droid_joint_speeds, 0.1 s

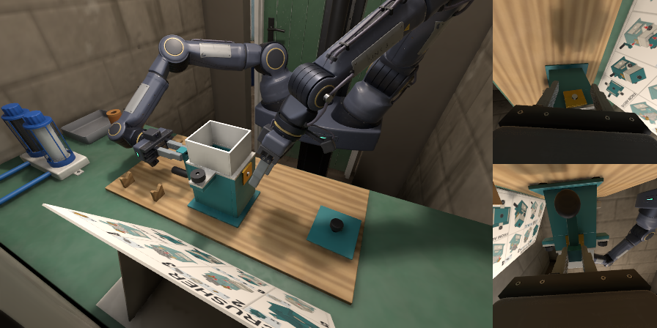R joints 44 68 28 58 34 95 57, 545 -252 135, -1 100 0, -100 -1 0, 24. L joints -14 43 10 91 -21 34 122, 541 -17 143, 25 -33 -91, 97 0 26, 62. Torso joints 512. Camera 917 147 513, -68 -37 -63, -46 89 -2

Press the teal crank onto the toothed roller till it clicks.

[0.09, 0.00, 0.17, 0.11, -0.08, -0.12, -0.35, 1.00, -0.05, 0.02, -0.01, -0.02, 0.00, 0.00, 0.04, 0.44, -0.004]
